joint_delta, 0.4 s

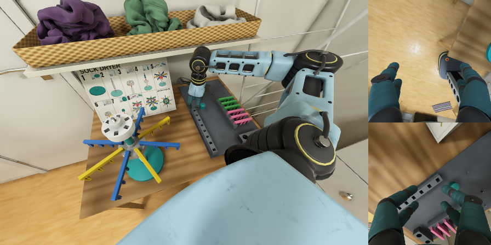R joints 106 81 -109 117 -94 85 -87, 417 -358 136, 5 -5 -100, 55 -83 7, 44, tips 19 -30 131, 19 30 131, -19 30 131, -19 -31 131. L joints 23 102 -11 123 -74 94 -60, 354 378 237, 0 0 -100, 0 -100 0, 112, tips 19 66 131, 19 -66 131, -19 -66 131, -19 66 131. Torso joints 631. Base. Head -38 54. Camera 110 -45 572, 46 -36 -81, -62 -79 0

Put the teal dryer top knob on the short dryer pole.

R422503469304518404069499t500500500i500500500m500500500r500500500 L501501494502498496500500 T502 B500500500
